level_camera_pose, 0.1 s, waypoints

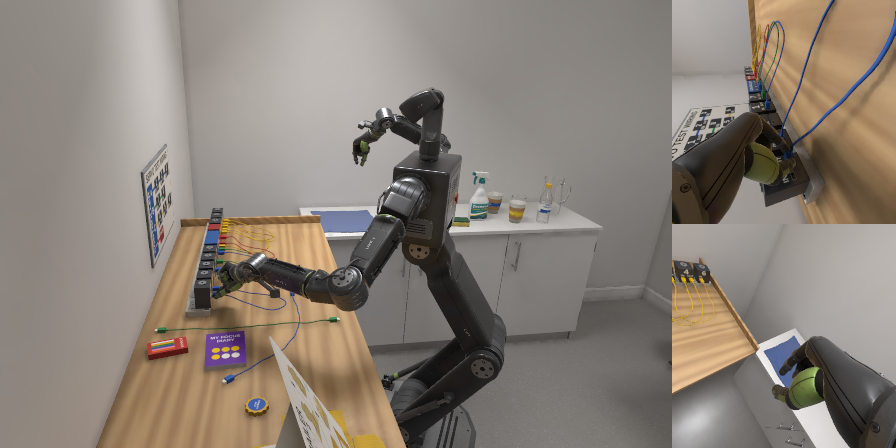R 112 450 1959, -6 100 -2, -61 -2 79, 7, tips 15 31 125, 15 63 125, 7 44 74, -10 40 66, -21 39 59. L -341 729 1315, -74 67 -2, 2 0 -100, 1, tips 16 -35 123, 16 -58 125, 6 -45 62, -10 -43 56, -22 -42 51. Base. Camera 781, 1 35 94, 100 -3 0
R528613740494600498439498579007t500500500i500500500m500500500r500500500l500500500 L415682579426567498502500400001t500500500i500500500m500500500r500500500l500500500 B500500500

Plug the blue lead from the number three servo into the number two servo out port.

R528613740495600498439498579006i500501500m500500499l500500499 L413682578425566498503500400000t502476490i505523490
